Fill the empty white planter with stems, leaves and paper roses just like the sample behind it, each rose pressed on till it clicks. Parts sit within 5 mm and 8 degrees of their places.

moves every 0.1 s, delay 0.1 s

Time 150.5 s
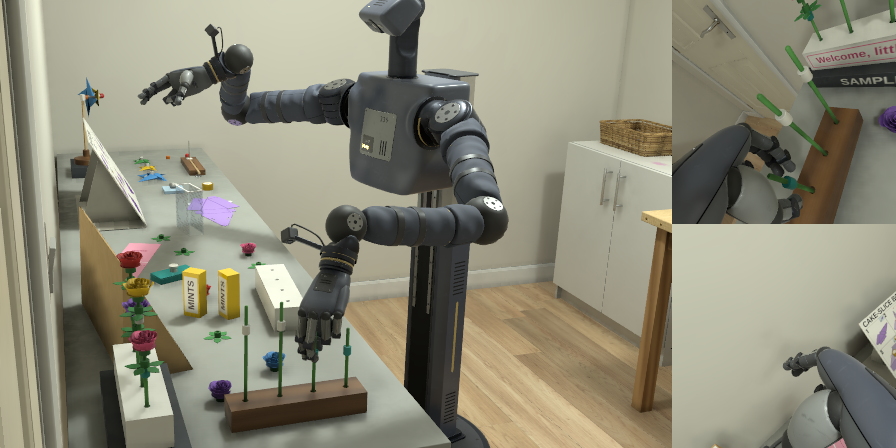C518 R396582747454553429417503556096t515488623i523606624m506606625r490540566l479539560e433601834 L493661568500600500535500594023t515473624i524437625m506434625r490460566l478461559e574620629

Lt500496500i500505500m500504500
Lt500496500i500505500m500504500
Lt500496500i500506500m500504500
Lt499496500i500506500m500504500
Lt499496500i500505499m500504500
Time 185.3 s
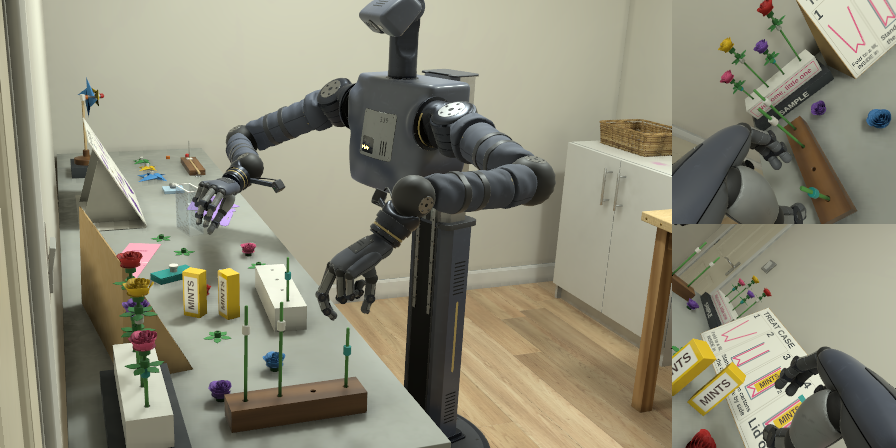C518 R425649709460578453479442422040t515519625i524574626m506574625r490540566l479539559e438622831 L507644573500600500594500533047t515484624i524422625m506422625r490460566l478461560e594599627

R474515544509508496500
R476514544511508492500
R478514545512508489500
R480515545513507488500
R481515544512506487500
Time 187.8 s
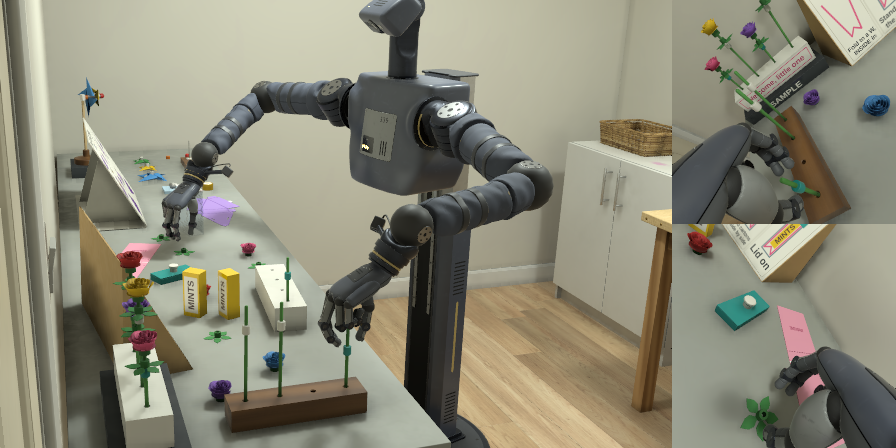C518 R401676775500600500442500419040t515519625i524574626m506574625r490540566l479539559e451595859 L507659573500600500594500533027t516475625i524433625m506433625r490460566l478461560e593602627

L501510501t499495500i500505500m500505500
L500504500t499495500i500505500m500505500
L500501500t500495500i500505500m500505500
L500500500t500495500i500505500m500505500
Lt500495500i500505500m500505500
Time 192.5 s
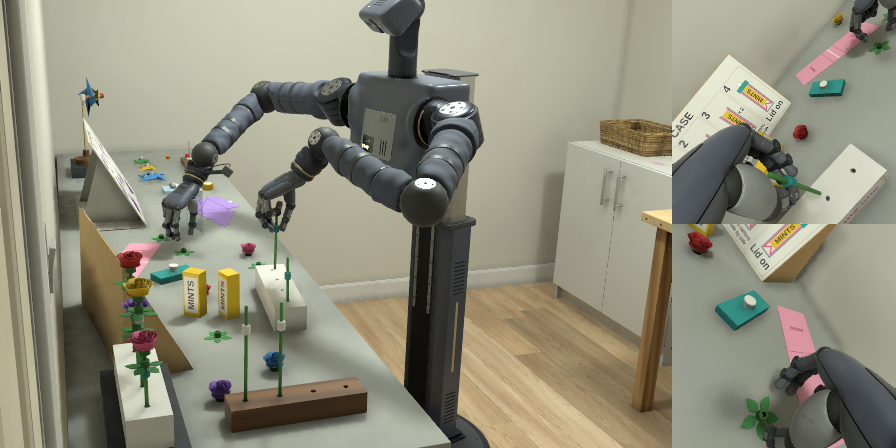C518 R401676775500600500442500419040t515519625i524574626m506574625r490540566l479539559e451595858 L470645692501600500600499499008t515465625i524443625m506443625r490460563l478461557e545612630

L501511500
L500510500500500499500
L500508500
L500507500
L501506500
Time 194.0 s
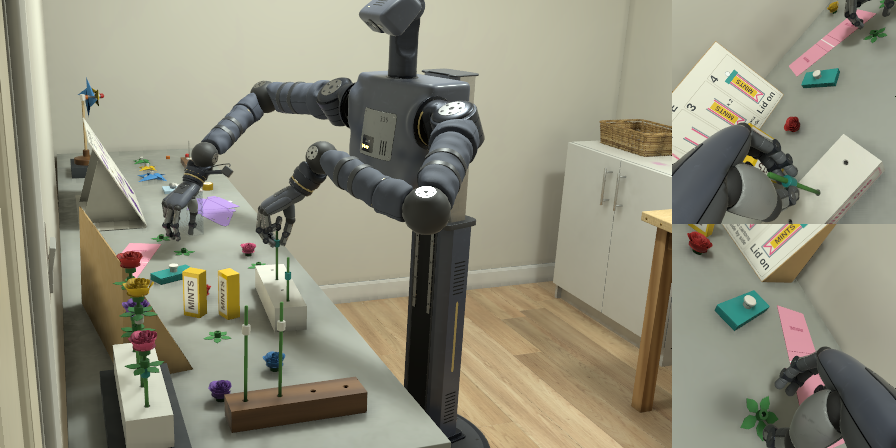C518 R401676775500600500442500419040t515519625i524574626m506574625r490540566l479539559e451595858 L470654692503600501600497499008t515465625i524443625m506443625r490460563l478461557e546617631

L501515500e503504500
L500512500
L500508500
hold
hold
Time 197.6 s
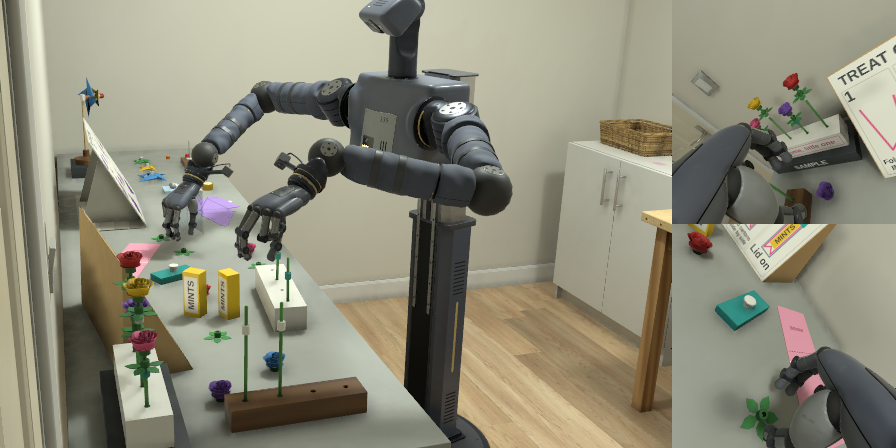C518 R401676775500600500442500419040t515519625i524574626m506574625r490540566l479539559e451595859 L467628595484597484567523570048t515485625i524422625m506422626r490460566l479461560e568602624

L494497444510488491500e461485503
L494498447508490493500
L495499450506491494500
L496503459504493496500
L497506468502495498500
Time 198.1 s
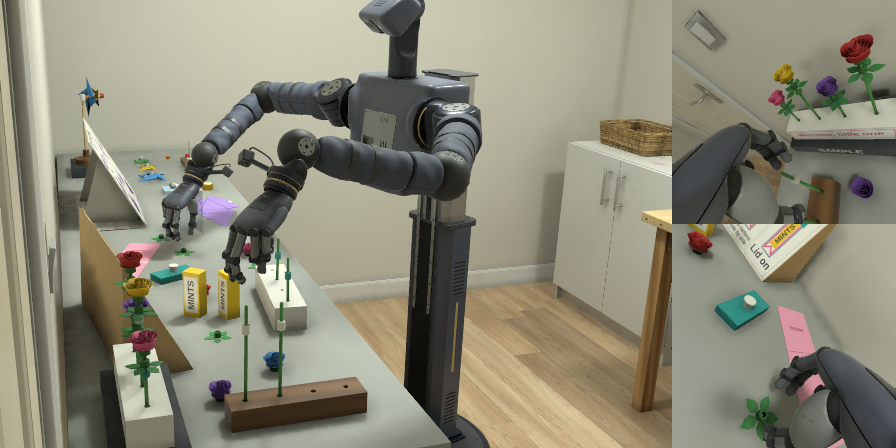C518 R401676775500600500442500419040t515519625i524574626m506574625r490540566l479539559e451595859 L465627567499600500554501584048t515485625i524422625m506422626r490460566l479461560e547595626

L499506479
hold
hold
hold
L500501499499499500500t500498500i499501500m500501500
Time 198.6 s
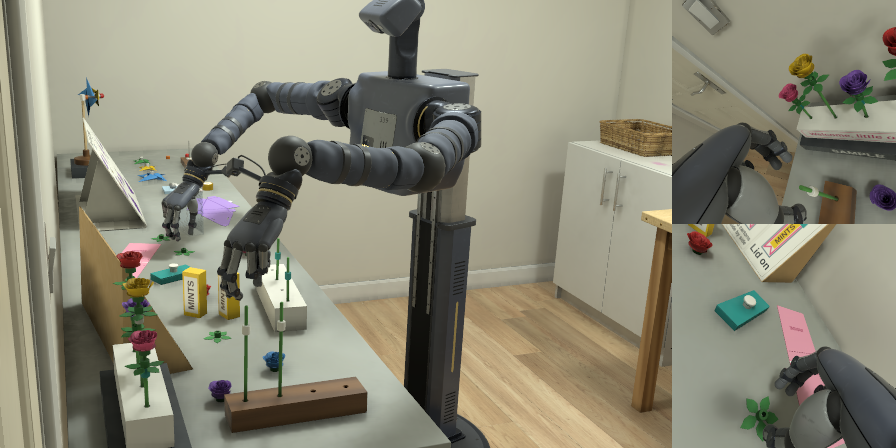C518 R401676775500600500442500419040t515519625i524574626m506574625r490540566l479539559e451595859 L465629560500600501551500586048t515485625i524422625m506422626r490460566l479461560e542594628

L500509499t500494500i499505500m500505500
L500517499i500505500
L500524499t500494500i500505500m500505500
L500528499t500495500i500505500m500505500
L500528500t500495500i500505500m500505500
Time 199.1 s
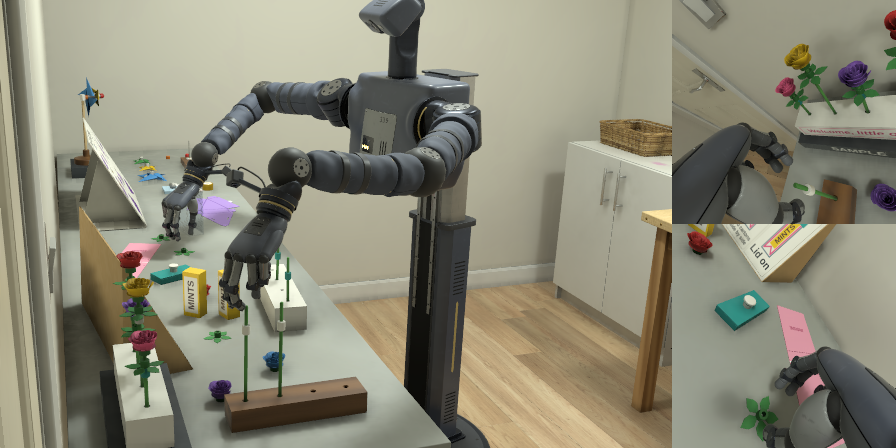C518 R401676775500600500442500419040t515519625i524574626m506574625r490540566l479539559e451595859 L465637560500600500551500586036t515478625i524428625m506428626r490460566l479461560e542598628

L500523500t500495500i500505500m500505500
L500516500t500494500i500505500m500505500
L501510500t500494500i500505500m500505500
Lt500494500i500505500m500506500
L500501500t500494500i500505500m500506500
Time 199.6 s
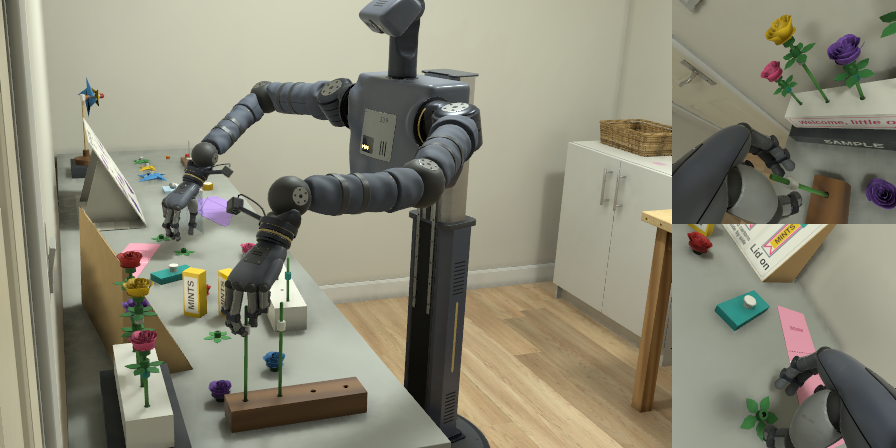C518 R401676775500600500442500419040t515519625i524574626m506574625r490540566l479539559e451595859 L465646560500600500551500586019t515470625i524436625m506436626r490460566l479461560e542602629

Lt500494500i500505500m500506500
Lt500494500i500505500m500506500
Lt500494500i500505500m500506500
Lt500496499i500501500m500501499
Lt500496498m500501498r500500499l500500499
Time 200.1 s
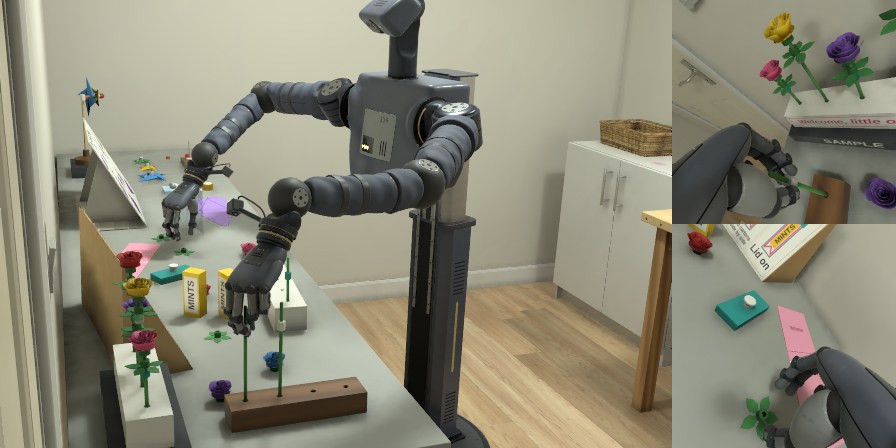C518 R401676775500600500442500419040t515519625i524574626m506574625r490540566l479539559e451595859 L465646560500600500551500586007t515464626i524442626m506443626r490460566l479461560e542602629

Li499501499r500500498l500500498
Lr500500497
Lm500501500l500500498
hold
hold
L500488497
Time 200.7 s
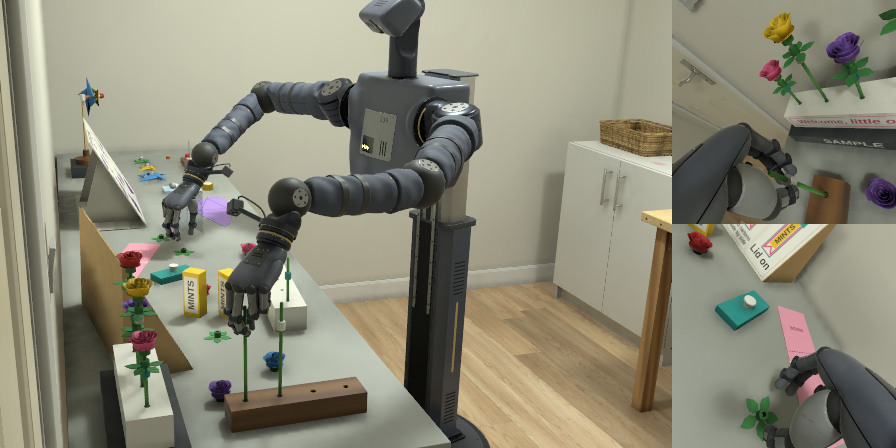C518 R401676775500600500442500419040t515519625i524574626m506574625r490540566l479539559e451595859 L465646560500600500551500586007t515464625i524441626m506442626r490460563l478461557e542602629

L500476495
L499470499500501500500
L497472506500502500500
L490477521500504500500e506491497
L484483536500506500500
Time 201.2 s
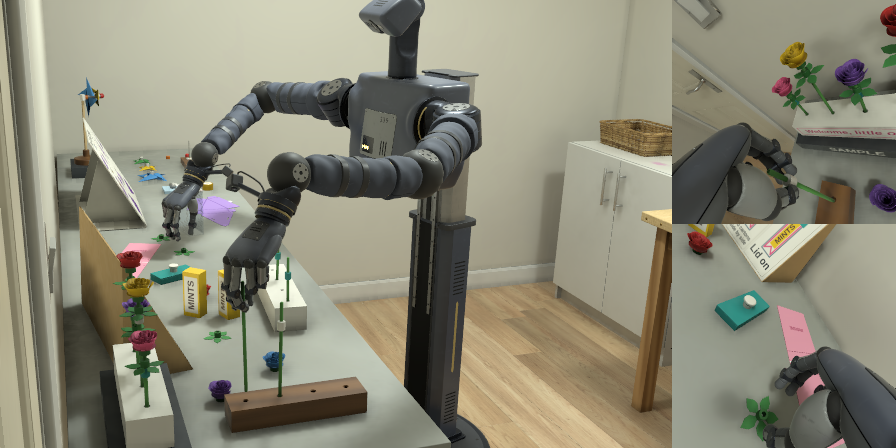C518 R401676775500600500442500419040t515519625i524574626m506574625r490540566l479539559e451595859 L463633562499600500553501585007t515464625i524441626m506442626r490460563l478461557e542596628

L483488547500508499500
L484491552500510499500
L487492554501512500500
L489493555501513500500
L493494556501513500500
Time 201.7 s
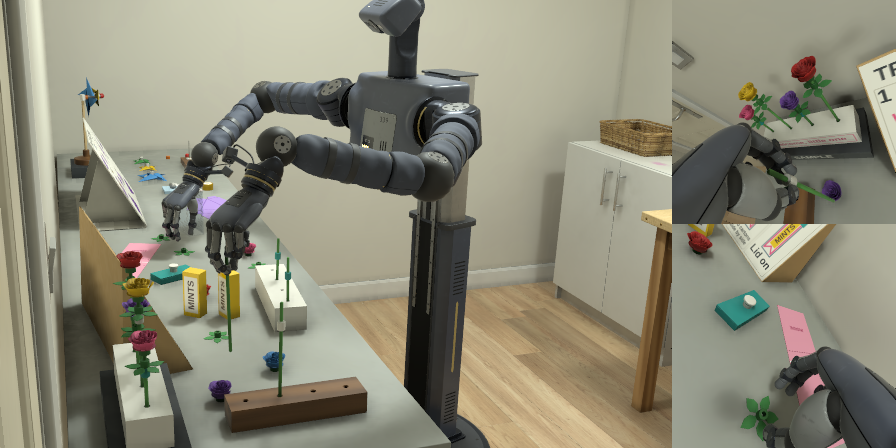C518 R401676775500600500442500419040t515519625i524574626m506574625r490540566l479539559e451595858 L454628589500600499569500573007t515464625i524441626m506442626r490460563l478461557e547599627

L495496556501514500500e508503498
L498496556501515500500e507502498
L501496556501515500500e507501498
L505497556501515500500
L507498555500515500500
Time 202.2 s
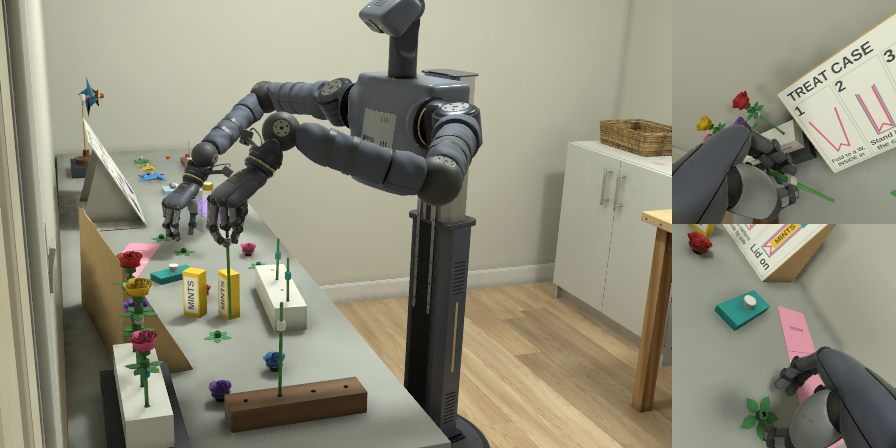C518 R401676775500600500442500419040t515519625i524574626m506574625r490540566l479539559e451595858 L452626616500600500584500554007t515464625i524441626m506442626r490460563l478461557e550600626

L510498555500515500500
L513498555501515499500
L516499554501514499500
L519500552501514500500
L522501551501513500500e505501499
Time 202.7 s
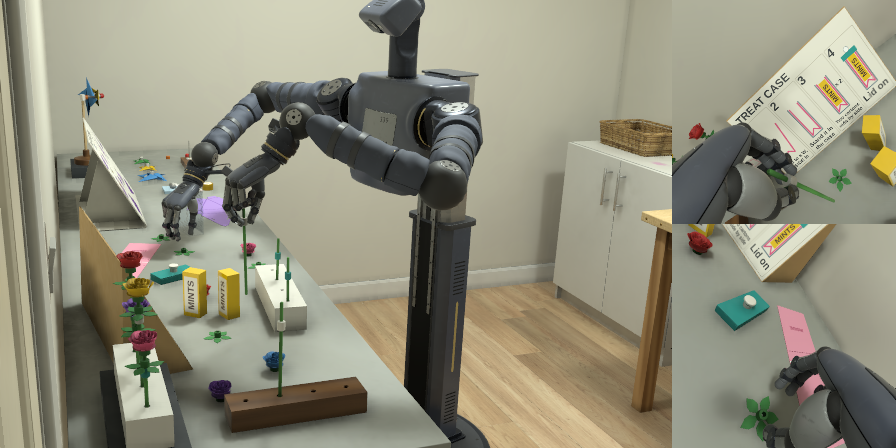C518 R401676775500600500442500419040t515519625i524574626m506574625r490540566l479539559e451595858 L458625649500600499596500527007t515464625i524441626m506442626r490460563l478461557e553602625

L525501550501512500500
L527503548500511500500
L528505544500509499500
L524508534501506499500
L518508523501504500500
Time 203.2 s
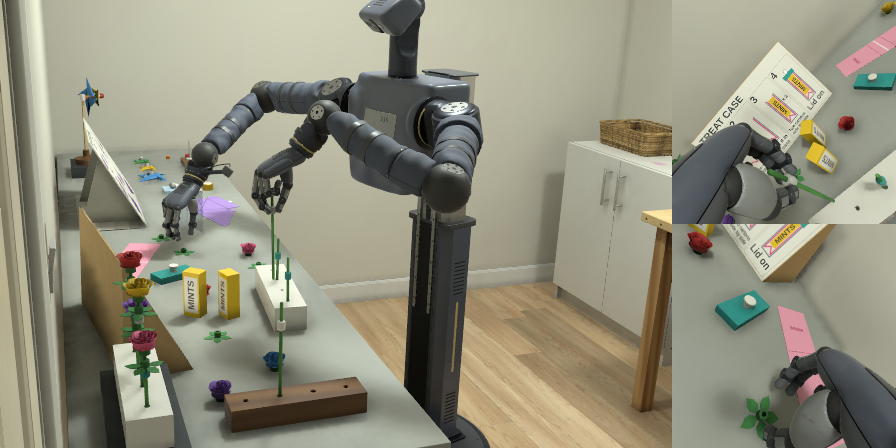C518 R401676775500600500442500419040t515519625i524574626m506574625r490540566l479539559e451595858 L471628673500600500600500510007t515464625i524441626m506442626r490460563l478461557e554604626

L510506511
hold
L500500500500501499500
hold
hold
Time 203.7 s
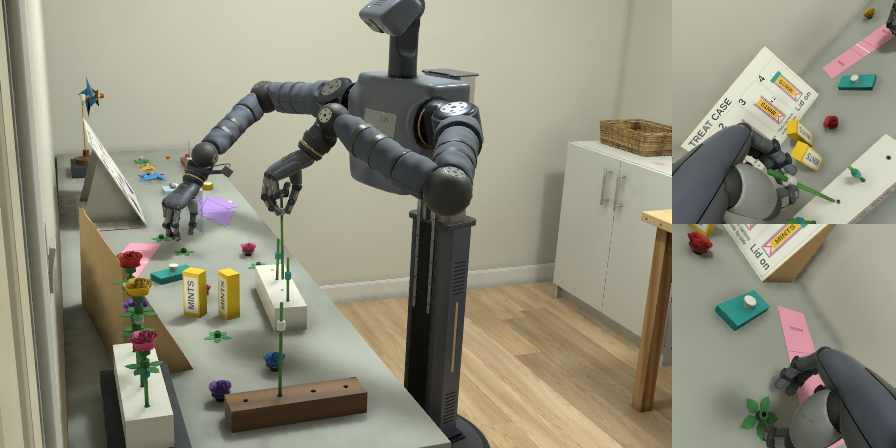C518 R401676775500600500442500419040t515519625i524574626m506574625r490540566l479539559e451595858 L474629676500600500600500507007t515464625i524441626m506442626r490460563l478461557e555605626

L501505499501500501500
L501509499502500501500
L502511499502500501500
L501510499
L500509499
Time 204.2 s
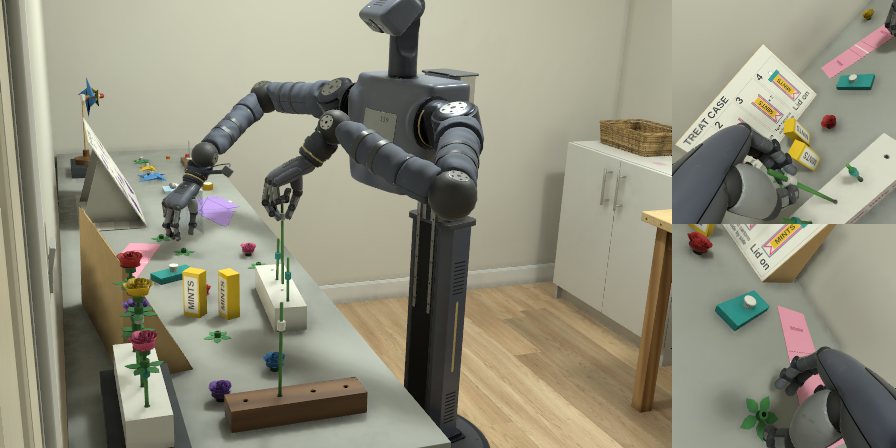C518 R401676775500600500442500419040t515519625i524574626m506574625r490540566l479539559e451595858 L474633676499600502600501507007t515464625i524441626m506442626r490460563l478461557e558607626

L500507500
L500506500
L500505500
L500504500
L500503500
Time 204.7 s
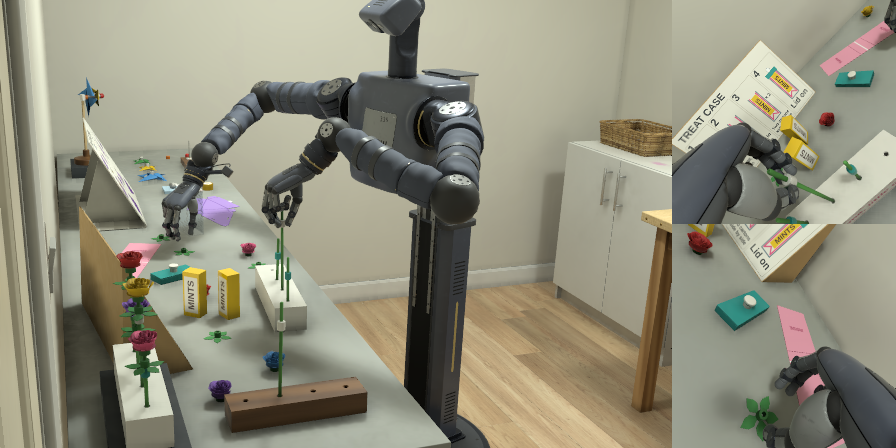C518 R401676775500600500442500419040t515519625i524574626m506574625r490540566l479539559e451595858 L474636676499600502600501507007t515464625i524441626m506442626r490460563l478461557e559609626

L500502500
hold
hold
hold
L501506500
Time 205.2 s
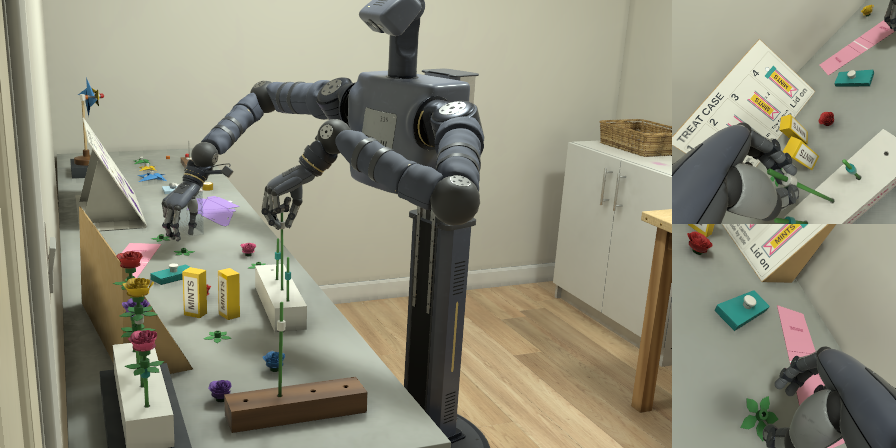C518 R401676775500600500442500419040t515519625i524574626m506574625r490540566l479539559e451595858 L474637676499600502600501507007t515464625i524441626m506442626r490460563l478461557e559609626

L501513500
L501516500
L501515499e505504500
L500512500e504502499
L500508500
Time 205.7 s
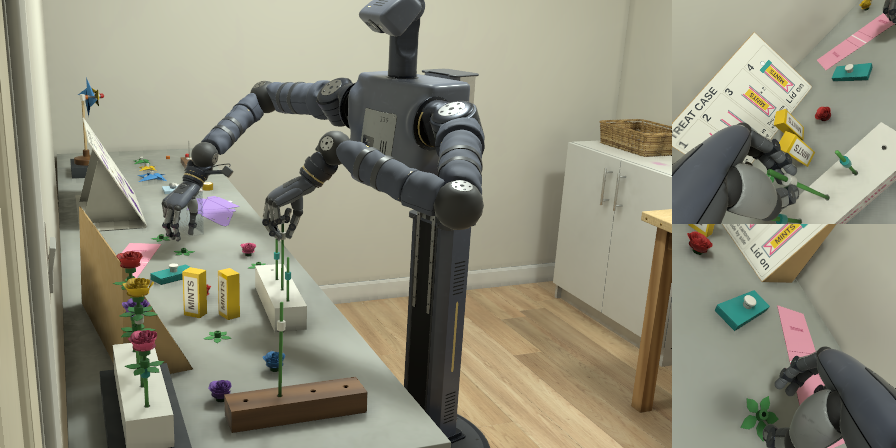C518 R401676775500600500442500419040t515519625i524574626m506574625r490540566l479539559e451595858 L474644676499600502600501507007t515464625i524441626m506442626r490460563l478461557e561612626

hold
hold
hold
hold
L500500500
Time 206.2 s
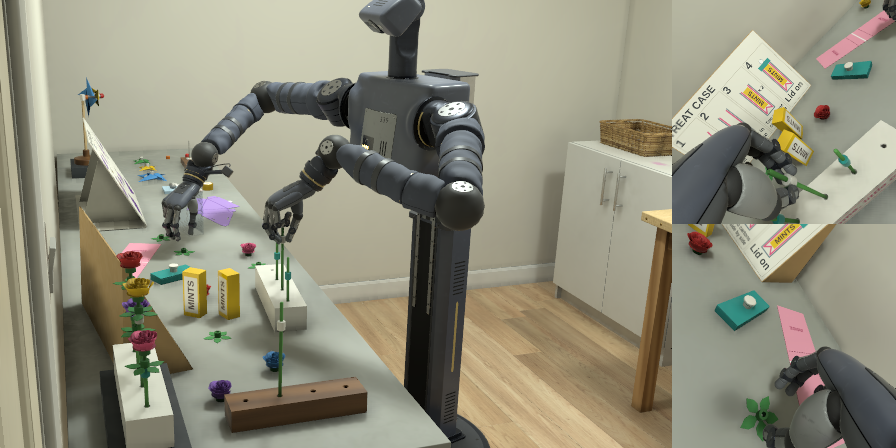C518 R401676775500600500442500419040t515519625i524574626m506574625r490540566l479539559e451595858 L474645676499600502600501507007t515464625i524441626m506442626r490460563l478461557e561612626

L500499500t500498500i500501500
L500498500t500501500i500501500m500501500
L500492500t500502500i500498500m500498500
L500484500t500503500i500497500m500497500
L500475500t500504500i500495500m500495500
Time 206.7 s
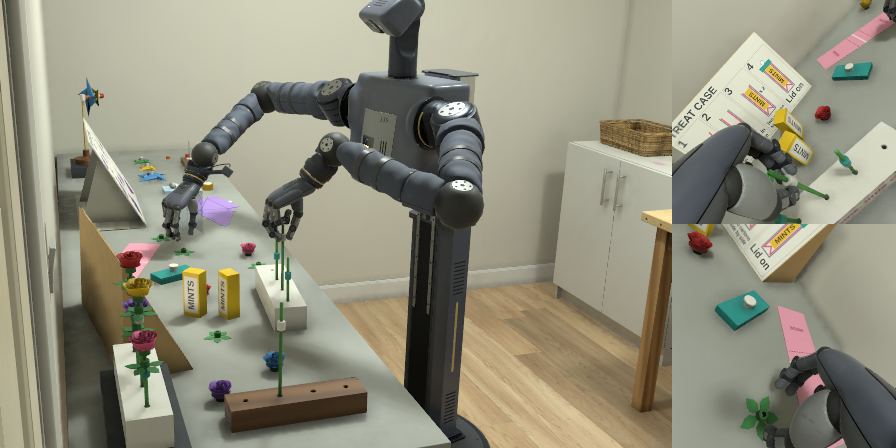C518 R401676775500600500442500419040t515519625i524574626m506574625r490540566l479539559e451595858 L474642676499600502600501507011t515466625i524439626m506441626r490460563l478461557e561611626

L500469500t500508500i500492500m500492500r500500501l500500501
L501469493500499502500t500515500i500486500m500485500r500500502l500500502
L501476480499498505500t500515500i500487500m500485500
L502484466497496508500r500500502
L503489455495495511500l501500501
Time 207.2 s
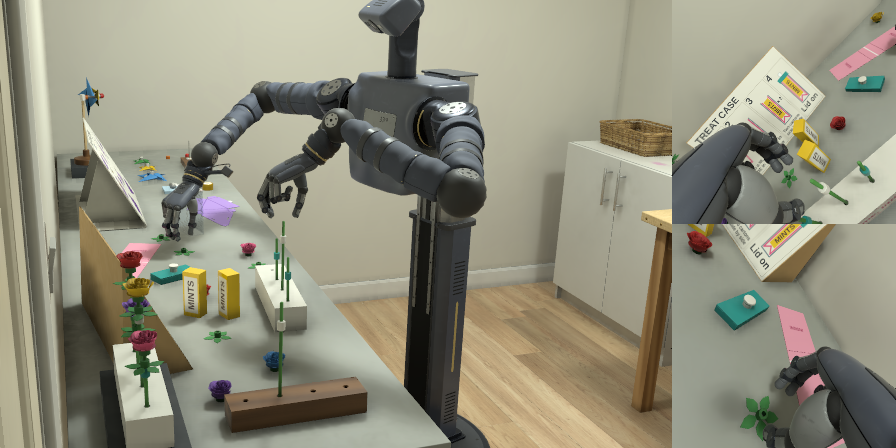C518 R401676775500600500442500419040t515519625i524574626m506574625r490540566l479539559e451595859 L475628668492600499599508510045t515483625i524423626m506423626r490460565l478461559e565605624

L503492451494494513500
L502494450492493513500
L502496451491493513500
L502497451491493513500
L502498450491492512500
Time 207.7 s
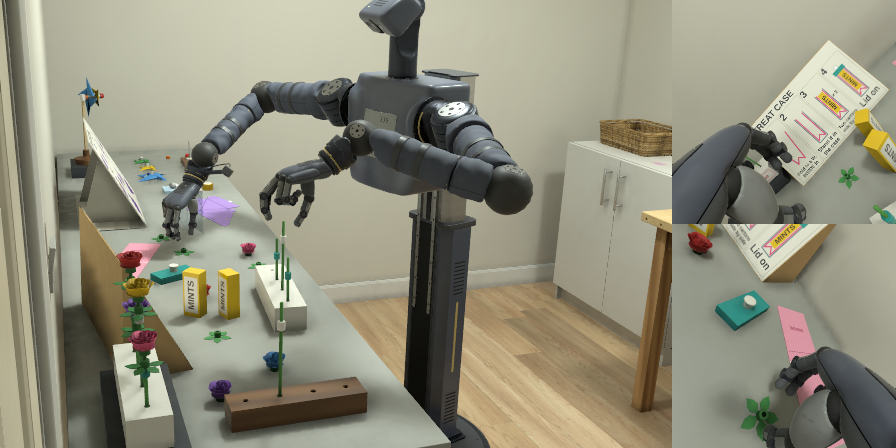C518 R401676775500600500442500419040t515519625i524574626m506574625r490540566l479539559e451595858 L476625641470594482593533519047t515484625i524422626m506422626r490460566l479461559e587603625

L502499449491491510500e524493504
L501499449495491506500
L499499448499491500500
L499499447504491495500
L498499447507491491500
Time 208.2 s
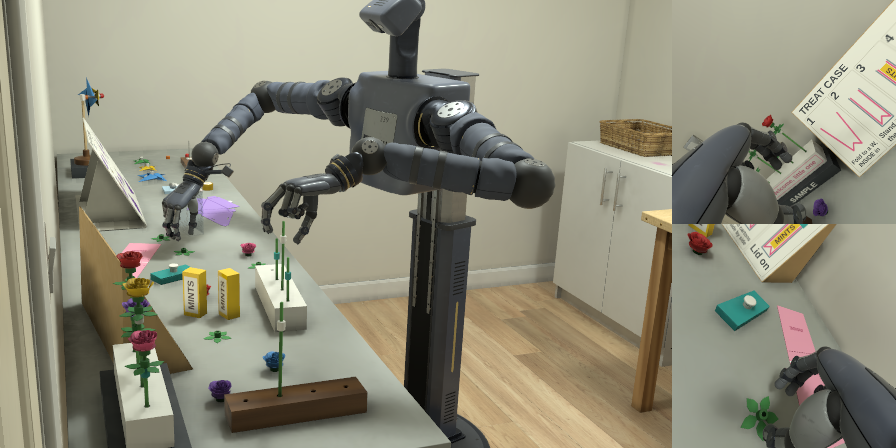C518 R401676775500600500442500419040t515519625i524574626m506574625r490540566l479539559e451595858 L477624613469591472587539531047t515484625i524422626m506422626r490460566l479461559e593600626

L498499447509491490500
L498500448511492489500
L498501448512493489500
L498501448511493489500
L499503447510493490500
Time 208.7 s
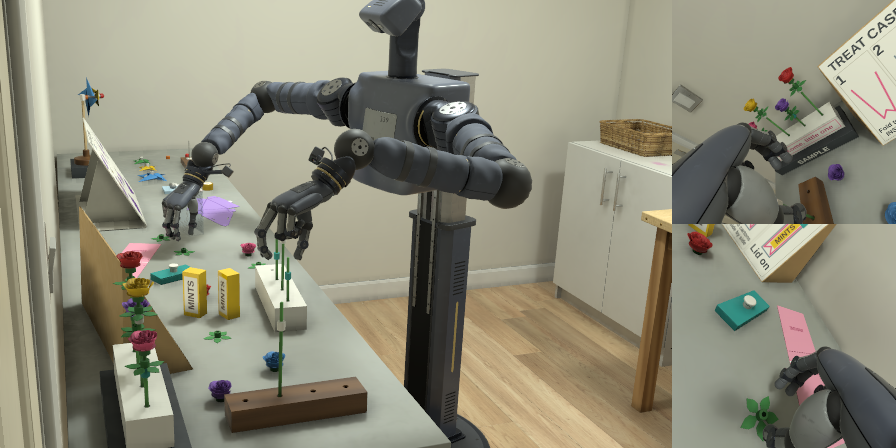C518 R401676775500600500442500419040t515519625i524574626m506574625r490540566l479539559e451595858 L478625588489599487586516548047t515484625i524422626m506422626r490460566l479461559e582600624

L499505448509494492500
L500508455507495494500
L500510467503496497500
L501509481
L501504492499499500500
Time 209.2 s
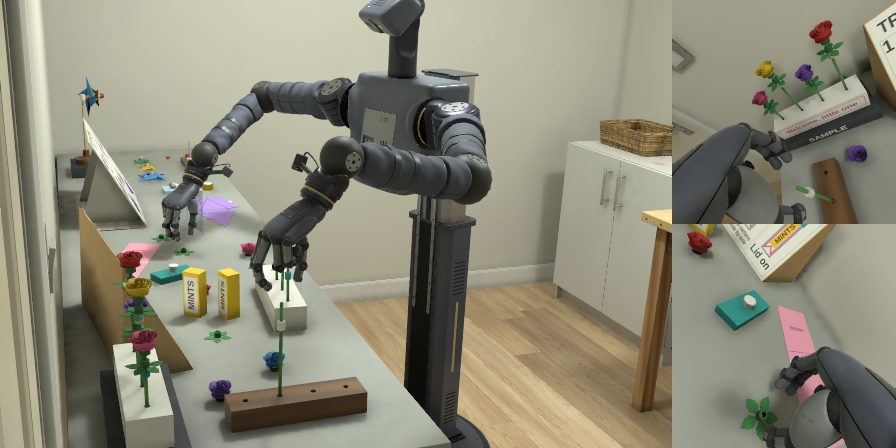C518 R401676775500600500442500419040t515519625i524574626m506574625r490540566l479539559e451595858 L479629565500600500583500556047t515484625i524422626m506422626r490460566l479461559e563598623

hold
hold
hold
L500508499t500493500i500506500m500506500
L500517498e502503500
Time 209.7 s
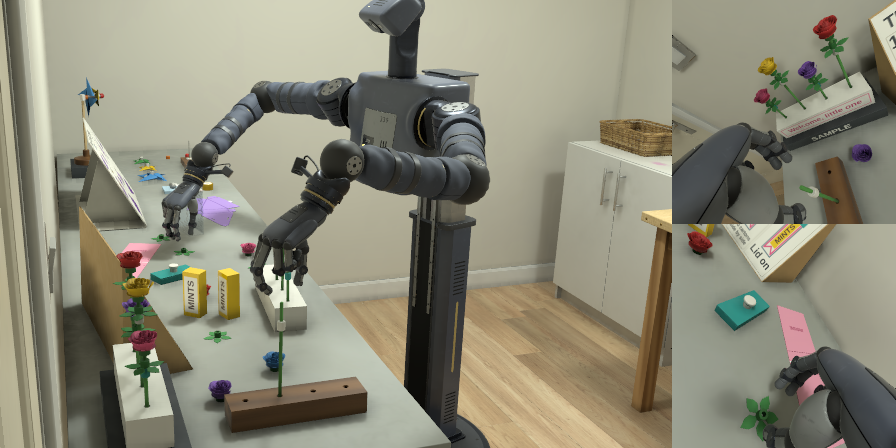C518 R401676775500600500442500419040t515519625i524574626m506574625r490540566l479539559e451595858 L479630565500600500583500556045t515483625i524424626m506423626r490460566l479461559e562599623

L500525499t500493500i500506500m500506500
L500528499t500494500i500507500m500506500
L500527500t500495500i500507500m500506500
L500523500t500494500i500507500m500506500
L500516500t500494499i500507499m500506499
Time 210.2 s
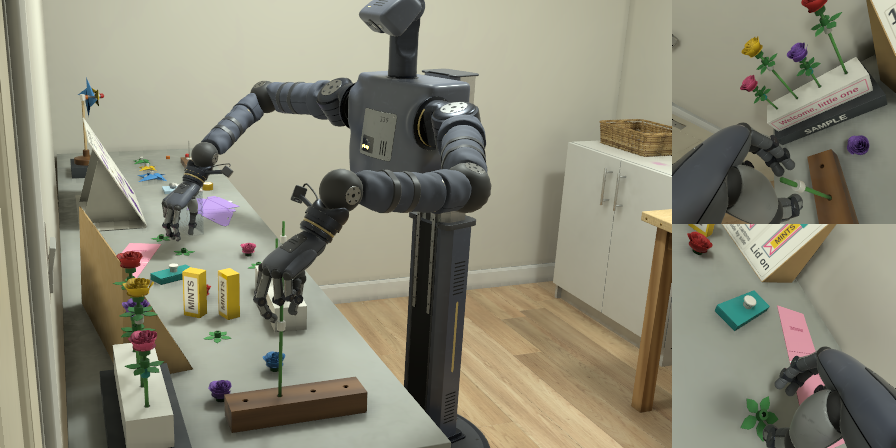C518 R401676775500600500442500419040t515519625i524574626m506574625r490540566l479539559e451595858 L479644564500600500583500556024t515473625i524435626m506434626r490460566l479461559e563603624

L500510500t500494499i500507499m500506499
L500505500t500495500i500506500m500505500
Li500504500m500504500
Lt500496500i500505500m500504500
Lt500495500i500506500m500505500
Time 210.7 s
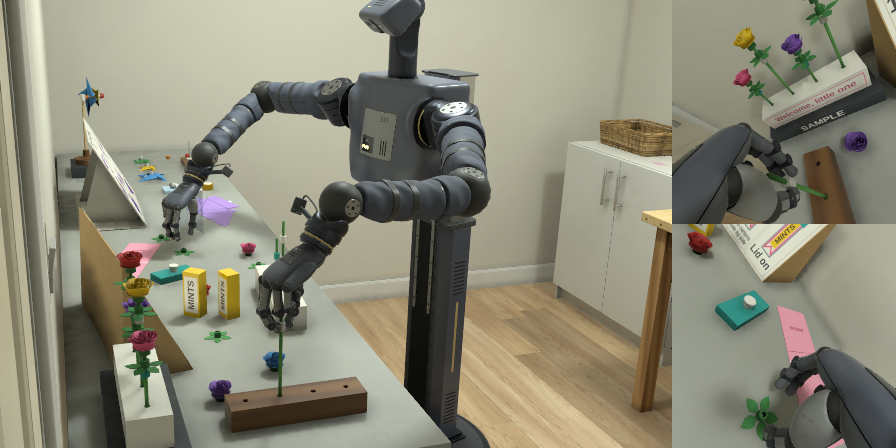C518 R401676775500600500442500419040t515519625i524574626m506574625r490540566l479539559e451595858 L479647564500600500583500556009t515466625i524443625m506441625r490460566l479461559e563605624

Lt500499500m500502500
Lt500496499i499501499m500501499
Lr500499498l500500499
Ll500500498
Lr500499498
